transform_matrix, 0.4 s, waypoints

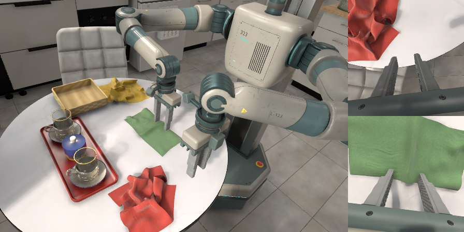R 538 -86 748, 0 0 -100, 0 -100 0, 52. L 680 209 868, 0 0 -100, -100 0 0, 36. Camera 1058 428 1409, -58 -50 -64, -72 69 11
right matrix: 1.000 -0.004 -0.001 0.538 -0.004 -1.000 -0.001 -0.086 -0.001 0.001 -1.000 0.748; gripper: 0.052
left matrix: -0.003 -1.000 0.001 0.680 -1.000 0.003 0.002 0.209 -0.002 -0.001 -1.000 0.868; gripper: 0.036

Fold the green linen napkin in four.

right matrix: 1.000 0.006 -0.002 0.538 0.006 -1.000 -0.002 -0.087 -0.002 0.002 -1.000 0.745; gripper: 0.040
left matrix: -0.003 -1.000 0.001 0.680 -1.000 0.003 0.002 0.209 -0.002 -0.001 -1.000 0.867
